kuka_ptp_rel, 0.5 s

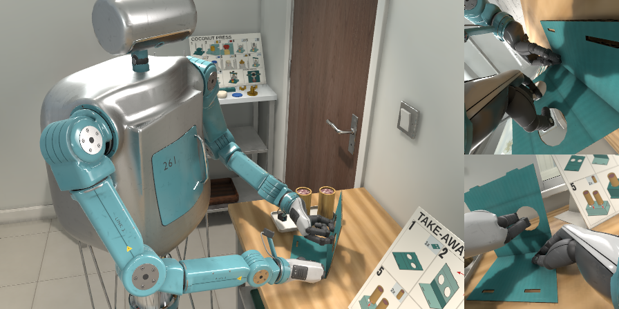R joints 22 2 -54 68 16 -13 70, 440 143 13, 0 85 -52, 100 0 1, 0, tips 19 41 125, 17 51 126, 6 44 66. L joints -6 31 -25 107 -29 -7 -30, 474 202 87, 95 23 -22, -24 97 0, 15, tips 17 -25 108, 17 -65 109, 6 -45 63. Torso joints 422. Base. Camera 670 -838 843, -39 80 -45, 90 43 -1

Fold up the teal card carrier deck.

R: SET_thumb({thumb_x 0.3, thumb_y 0.1, thumb_z -0.1})
R: SET_index({index_x 0.3, index_y -0.2, index_z 0.0})
R: SET_middle({middle_x 0.0, middle_y 0.9, middle_z -1.4})
L: PTP_REL {A1 -0.69, A2 -0.70, A3 0.82, A4 -0.08, A5 -0.36, A6 0.89, A7 -0.46}
L: GRIP(0.6)
L: SET_thumb({thumb_x 0.3, thumb_y 2.1, thumb_z 4.2})
L: SET_index({index_x -1.0, index_y -6.7, index_z 8.1})
L: SET_middle({middle_x 0.0, middle_y 1.0, middle_z 3.1})
